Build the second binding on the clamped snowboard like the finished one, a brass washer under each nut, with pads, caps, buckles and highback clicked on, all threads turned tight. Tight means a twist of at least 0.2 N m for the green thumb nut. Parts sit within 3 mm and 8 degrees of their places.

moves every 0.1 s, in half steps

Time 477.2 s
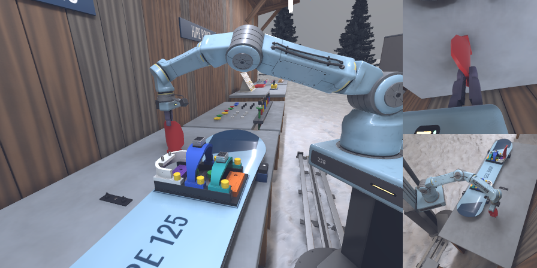C517 R463552449502600500461501408007e532488407

hold
hold
hold
hold
R500472496
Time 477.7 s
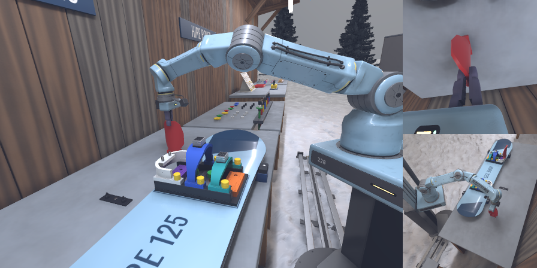C517 R463552449502600500461501408006e532488407

R500442491500506500500
R502424476501518502500
R503426457500530500500
R504434434500544500500
R504446417500556500500e513478433
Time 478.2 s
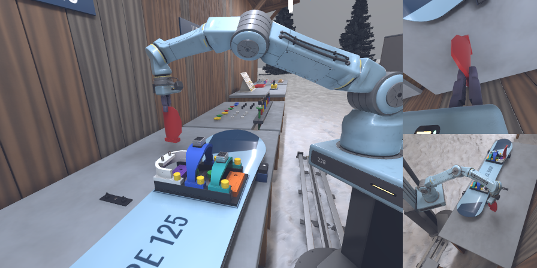C517 R463534439501600500442501419006e535480401

R505454407500562500500e512486424
R503458404500564500500
R506462409500564500500
R506460409500564500500
R505460407500562500500
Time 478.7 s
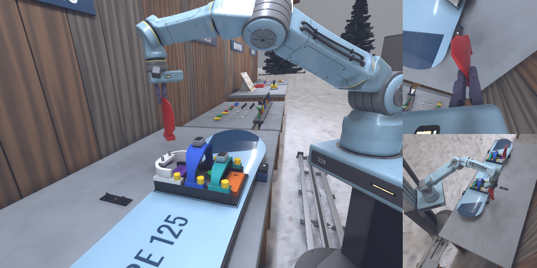C517 R465523414501600501406501465006e539477382

R504458406500564500500
R502458407500564500500
R502464411500562500500e509512456
R503484416498558501500
R502508427498550501500
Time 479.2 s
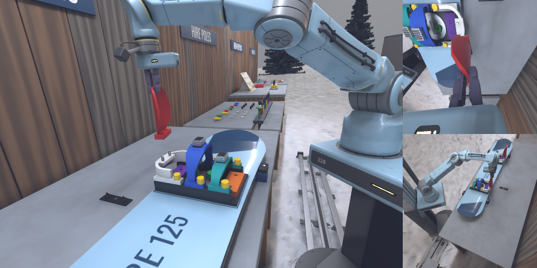C517 R466514389501600501403500523006e543478368

R503532457500532500500
R501546481499514498500
R500530496
R500510500
hold
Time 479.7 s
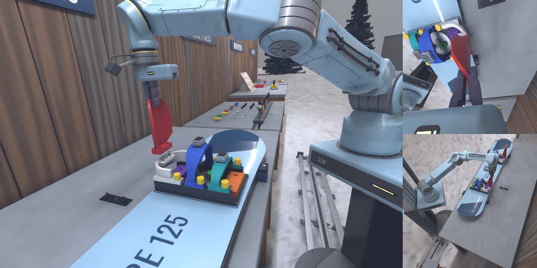C517 R466521383501600501407501537006e543483362

hold
R503506498500502500500
R508512493497502499500
R506514494
R502514499
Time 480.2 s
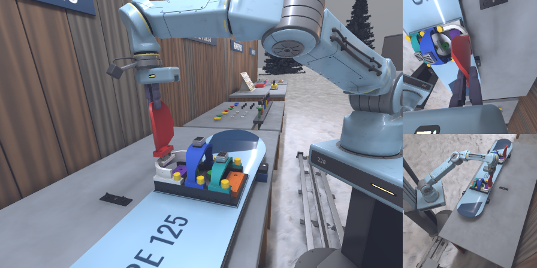C517 R467523382501600499407502538006e544483360

R500518500
R500520500
R500514500
hold
R500506500500502500500
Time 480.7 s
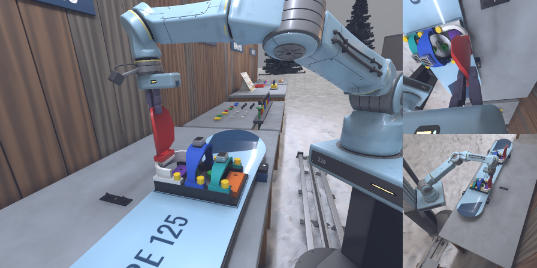C517 R467526382502600499408502538006e544484359

hold
hold
R500514500
R500524500
R500532500
R498536501
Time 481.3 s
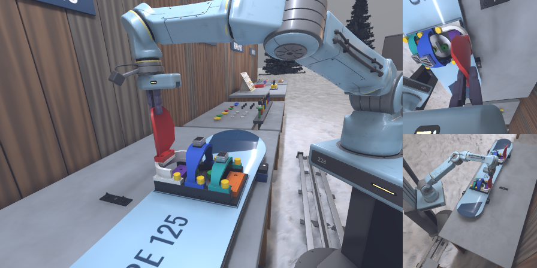C517 R468526382501600499408501539006e544484359

R498538501e497526486
R498536501
R498526501
R498516501
R498514501
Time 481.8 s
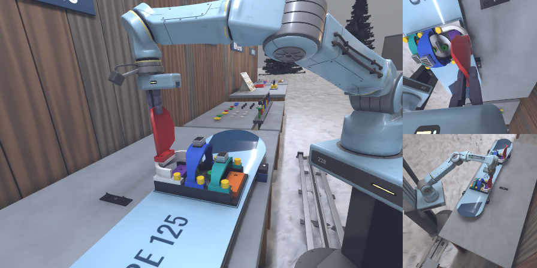C517 R468526382501600499408501539006e544485359

hold
hold
R500510500
R500506500502498499500
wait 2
R498506501502500499510
R498506501502500499506
hold
